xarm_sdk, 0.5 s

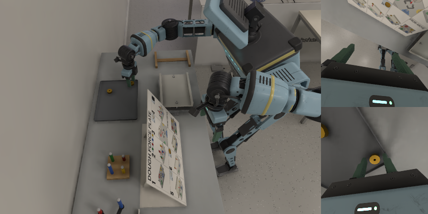R 656 -223 25, -1 1 -100, -55 -83 -1, 46. L 435 348 288, 0 0 -100, 0 -100 0, 110. Base. Camera 730 787 1006, -15 -61 -77, -97 25 -1
right.set_servo_cartesian([656.3, -223.0, 25.1, -179.7, 0.8, -33.5])
right.set_gripper_position(353)
left.set_servo_cartesian([435.3, 348.3, 287.5, -180.0, 0.0, 0.0])
left.set_gripper_position(850)
base.move(0.0, 0.0, 0.0)

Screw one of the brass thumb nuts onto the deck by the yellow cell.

right.set_servo_cartesian([655.8, -223.1, 25.3, -179.7, 0.7, -33.5])
right.set_gripper_position(44)
left.set_servo_cartesian([435.1, 348.7, 287.7, -180.0, 0.0, 0.0])
base.move(0.2, 0.0, 0.0)
